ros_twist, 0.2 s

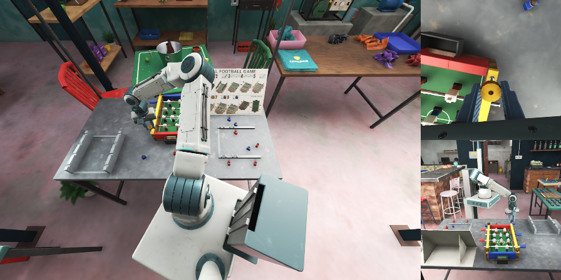R 482 -291 125, 0 0 -100, 75 66 0, 26. Base. Head -67 56. Camera -49 84 812, 22 -51 -83, -92 -39 0

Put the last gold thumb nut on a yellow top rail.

twist: {linear: {x: -0.002, y: 0.006, z: -0.022}, angular: {x: 0.04, y: 0.02, z: 0.00}}
gripper: {position: 0.016}
cmd_vel: {linear: {x: 0.000, y: 0.000}, angular: {z: 0.00}}
head: {pan: 0.00, tilt: 0.00}
